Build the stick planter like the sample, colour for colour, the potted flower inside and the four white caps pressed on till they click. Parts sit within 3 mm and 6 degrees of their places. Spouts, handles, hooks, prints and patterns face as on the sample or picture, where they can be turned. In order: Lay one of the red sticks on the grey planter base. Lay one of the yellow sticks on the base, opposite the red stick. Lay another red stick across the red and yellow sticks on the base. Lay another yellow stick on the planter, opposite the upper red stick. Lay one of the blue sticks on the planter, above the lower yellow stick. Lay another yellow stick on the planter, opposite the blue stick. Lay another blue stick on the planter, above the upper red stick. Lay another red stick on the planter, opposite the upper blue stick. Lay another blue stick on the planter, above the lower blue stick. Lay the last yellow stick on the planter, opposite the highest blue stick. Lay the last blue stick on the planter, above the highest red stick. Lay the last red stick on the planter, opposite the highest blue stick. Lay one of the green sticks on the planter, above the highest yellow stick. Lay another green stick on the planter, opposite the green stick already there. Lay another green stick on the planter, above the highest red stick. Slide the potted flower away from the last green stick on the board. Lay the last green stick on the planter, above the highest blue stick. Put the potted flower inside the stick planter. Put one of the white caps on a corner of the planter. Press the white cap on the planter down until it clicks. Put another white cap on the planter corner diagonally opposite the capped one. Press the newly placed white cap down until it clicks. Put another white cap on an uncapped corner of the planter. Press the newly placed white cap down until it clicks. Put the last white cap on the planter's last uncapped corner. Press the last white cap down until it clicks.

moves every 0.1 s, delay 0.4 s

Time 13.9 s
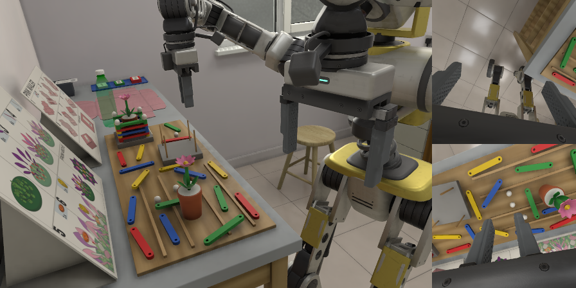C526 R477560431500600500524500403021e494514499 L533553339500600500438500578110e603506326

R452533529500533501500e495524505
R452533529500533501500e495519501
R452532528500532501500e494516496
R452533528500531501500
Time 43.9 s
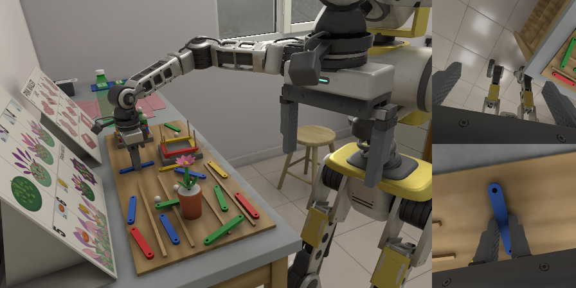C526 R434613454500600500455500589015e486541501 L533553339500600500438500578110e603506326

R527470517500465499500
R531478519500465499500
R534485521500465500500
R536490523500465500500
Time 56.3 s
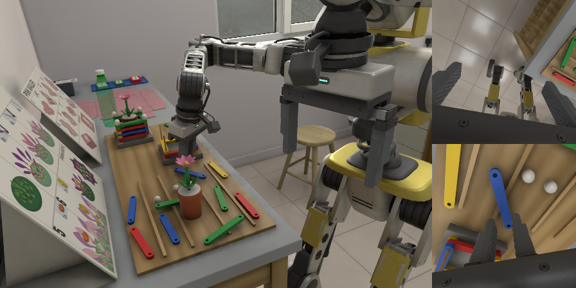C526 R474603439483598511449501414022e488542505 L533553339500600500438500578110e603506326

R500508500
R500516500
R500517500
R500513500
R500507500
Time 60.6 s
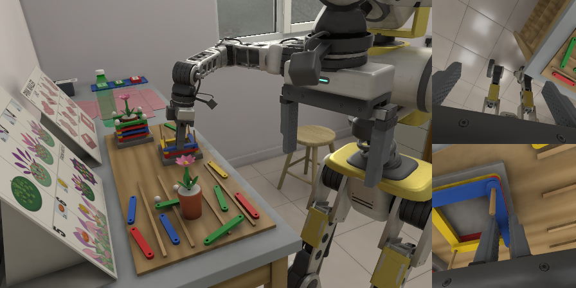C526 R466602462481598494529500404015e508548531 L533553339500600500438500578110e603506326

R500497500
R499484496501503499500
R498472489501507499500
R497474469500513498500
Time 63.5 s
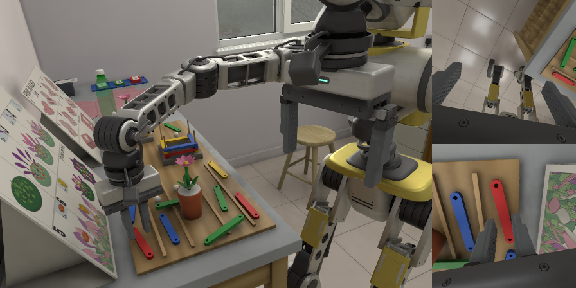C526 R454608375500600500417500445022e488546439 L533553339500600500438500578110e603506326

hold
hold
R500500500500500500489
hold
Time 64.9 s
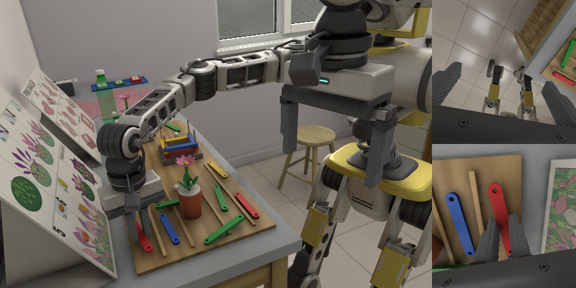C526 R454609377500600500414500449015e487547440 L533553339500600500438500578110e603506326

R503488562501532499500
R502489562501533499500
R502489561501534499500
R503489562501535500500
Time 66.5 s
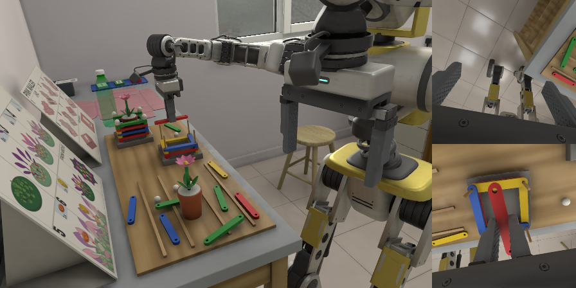C526 R461585477500600500465500594015e506547529 L533553339500600500438500578110e603506326

hold
R498504505
R497507509
R498508508
R499507503
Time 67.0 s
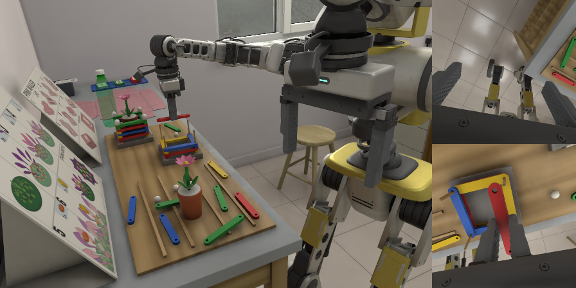C526 R462587481500600500472500596015e510549532 L533553339500600500438500578110e603506326

R499507500
R500509500
R500518500e502504500
R500526500e502505501
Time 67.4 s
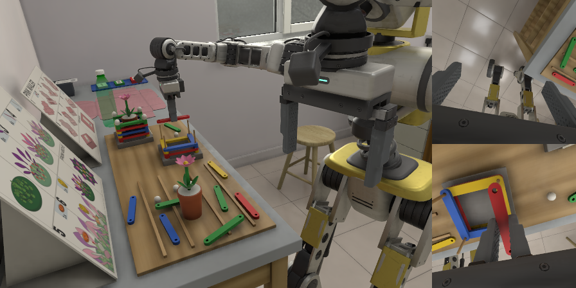C526 R461589484500600500472500596015e512550533 L533553339500600500438500578110e603506326

R500526500
R500521500
R500512500
hold
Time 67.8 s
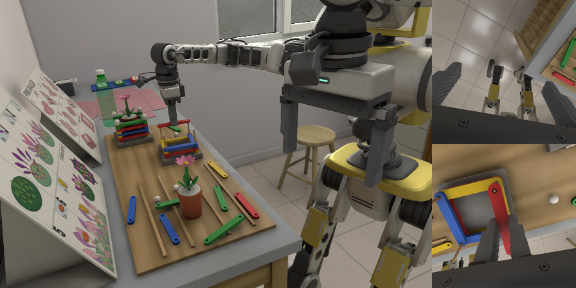C526 R461594484500600500472500596015e512550533 L533553339500600500438500578110e603506326

hold
hold
R500500500500500500510
R500500500500500500507
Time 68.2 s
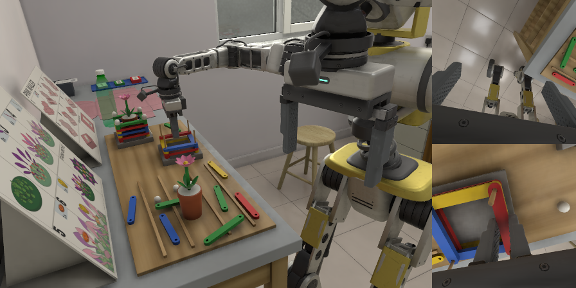C526 R461603484500600500472500596015e513551534 L533553339500600500438500578110e603506326

hold
hold
R500497499500499500500
R500483498500496500500
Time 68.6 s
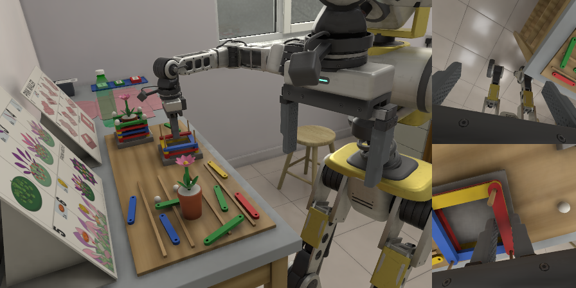C526 R461603484500600500472500596024e513551534 L533553339500600500438500578110e603506326

R499467494500493500500
R496460480500486500500
R492462464500478500500
R490479450501473500500
R489499442501472500500
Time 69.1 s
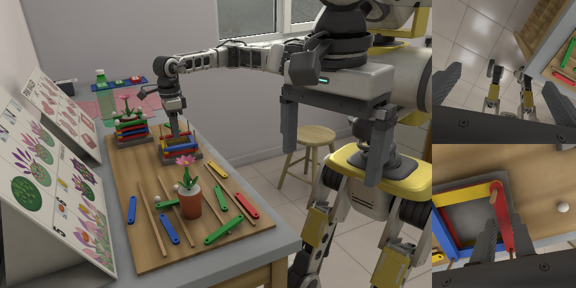C526 R461600484500600500469500595022e513551534 L533553339500600500438500578110e603506326

R488512439500470499500e468481458
R488516440499469500500e471483455
R488516440499469501500
R488517440499469500500
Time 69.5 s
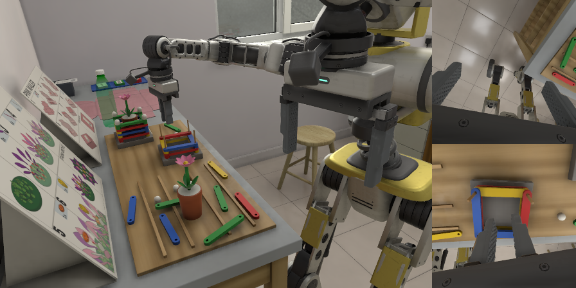C526 R458586470500600500443500582022e502545525 L533553339500600500438500578110e603506326

R487517439500469500500
R487518439500470500500
R488519440499472501500
R488520443499475501500
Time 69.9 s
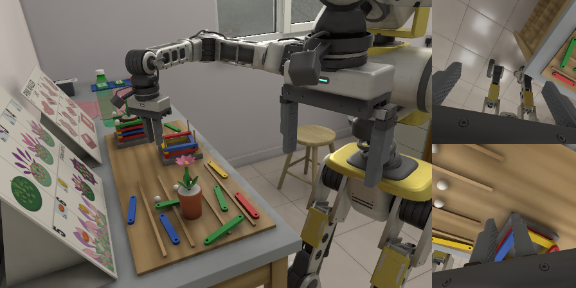C526 R452591444500600500412500548022e489538506 L533553339500600500438500578110e603506326

R490521454499480501500
R493520468499486500500
R495513485499493500500
hold
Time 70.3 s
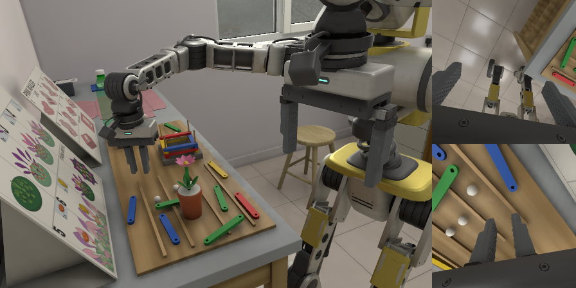C526 R446599418501600501400501506022e481539480 L533553339500600500438500578110e603506326

R499500500500500501500
R500500500500500501500
hold
hold
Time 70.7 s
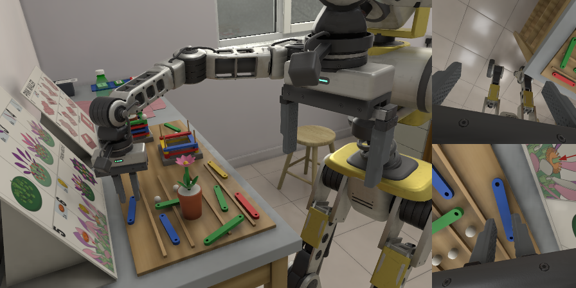C526 R443606403501600500401501483022e480543464 L533553339500600500438500578110e603506326

R499508501
R499516500
R500518500
R500513500
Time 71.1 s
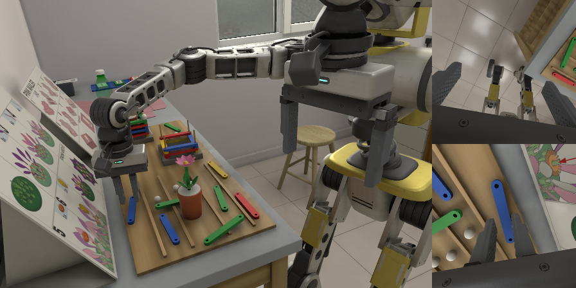C526 R443607403500600500401500483022e480543464 L533553339500600500438500578110e603506326

R500507500
hold
hold
hold
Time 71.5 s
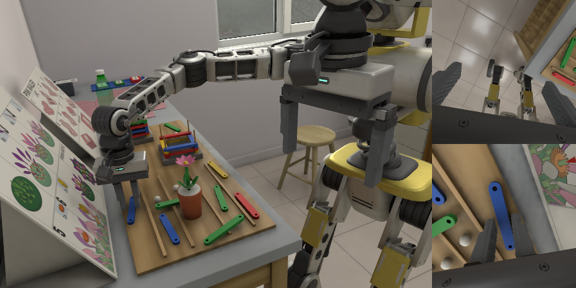C526 R442612403500600500401500483022e480546464 L533553339500600500438500578110e603506326

R500499500500500500490
hold
R500500500
hold
R500498500
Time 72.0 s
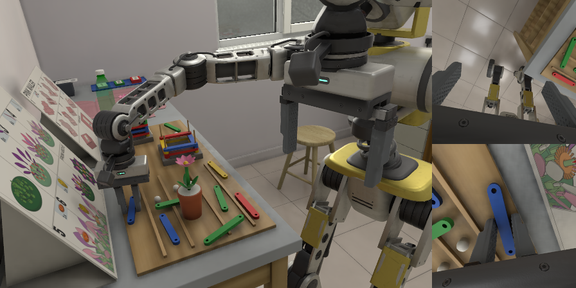C526 R442614403500600500401500483022e480547463 L533553339500600500438500578110e603506326

R500494500
R502481504
R504463511500499500500e499478515
R508455523500498500500
R514460538500497499500
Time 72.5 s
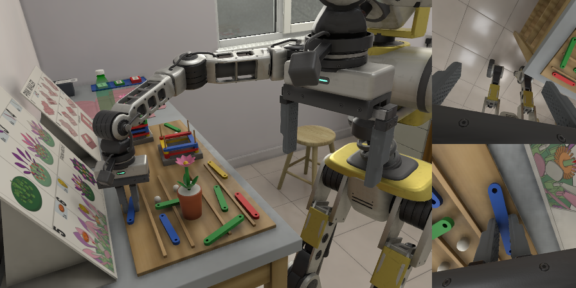C526 R442613403500600500401500483015e480546463 L533553339500600500438500578110e603506326

R518471551500497499500
R520481557500497499500
R521487559501497499500
R521490560501497500500
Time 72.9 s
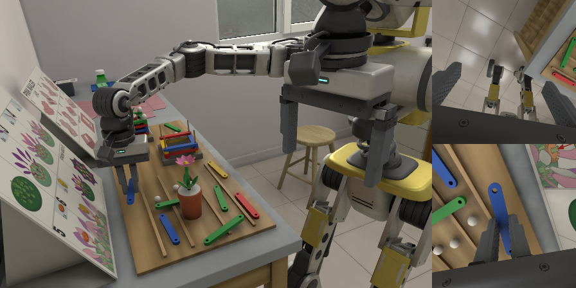C526 R444600408499600500402499482015e480539471 L533553339500600500438500578110e603506326

R521491561501497500500
R522491561501497499500
R522491560501497499500
R521492560
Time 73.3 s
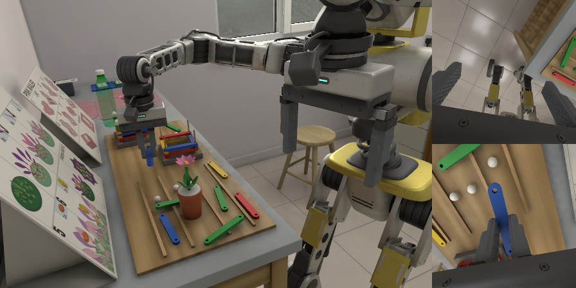C526 R453590431500600499403500477015e485537496 L533553339500600500438500578110e603506326

R519497554500499499500
R515504543500499499500
R510506527
R504504512
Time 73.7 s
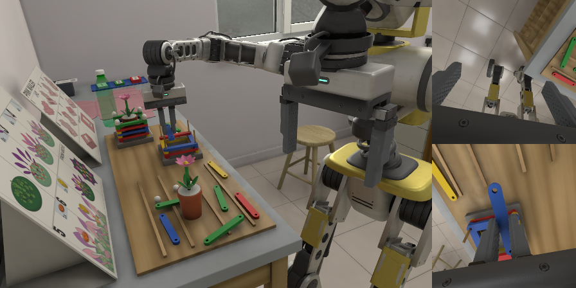C526 R463586456500600500404500473015e497542519 L533553339500600500438500578110e603506326

R500501503501500500500
hold
R500500500
R505502502
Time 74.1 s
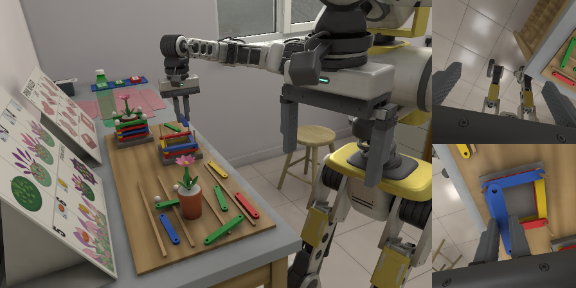C526 R470586475500600499404500471015e511549532 L533553339500600500438500578110e603506326

R512505504e509507506
R513507504e510509507
R507507502
R502508501
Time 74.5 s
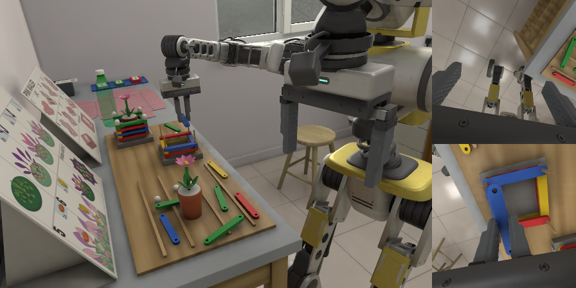C526 R471587475500600500404500471015e511549532 L533553339500600500438500578110e603506326

R500508500
R500512500
R500519500
R500522500
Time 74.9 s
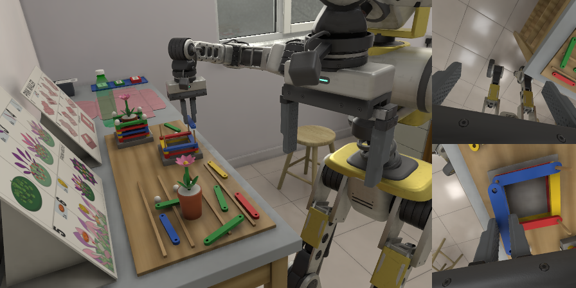C526 R475589477500600500404500471015e514552535 L533553339500600500438500578110e603506326

R500520500
R500514500
hold
hold
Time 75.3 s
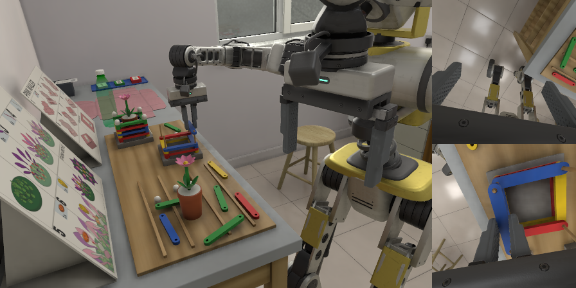C526 R475595477500600500404500471015e515552535 L533553339500600500438500578110e603506326

hold
R500500500500500500510
R500500500500500500507
hold
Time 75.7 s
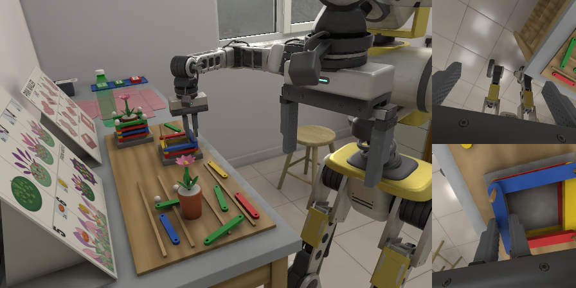C526 R475601477500600500404500471015e516552536 L533553339500600500438500578110e603506326

hold
R500491499500501500500
R501474498500503500500
R507463488500506500500
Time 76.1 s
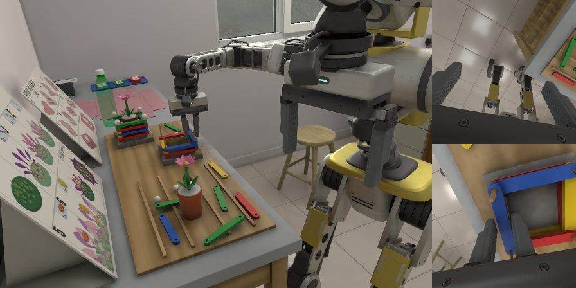C526 R475601477500600500404500471022e516552536 L533553339500600500438500578110e603506326

R516464472500510500500
R524479459500512500500
R529501451500514500500
R531518448500515500500
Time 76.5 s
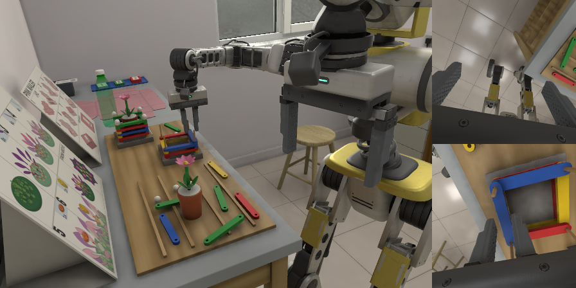C526 R475594476500600500403500475022e515552535 L533553339500600500438500578110e603506326

R531525448500516500500e468484463
R531528449499515499500e468484456
R531529450499515500500e469484449
R527529456499513500500e474491449
